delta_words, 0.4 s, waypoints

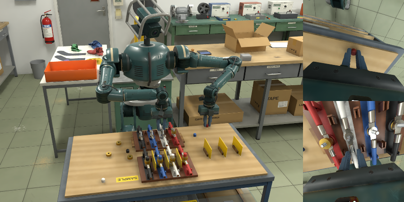R 54 842 1393, 0 100 0, -99 0 -16, 21. L 328 874 1486, -1 100 -1, 99 1 16, 16. Base. Camera 903, 0 44 90, 100 0 0

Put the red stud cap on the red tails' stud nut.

R left 11 up 36 near 15 ccw 9 L left 35 up 26 near 22 close 7 B500500500
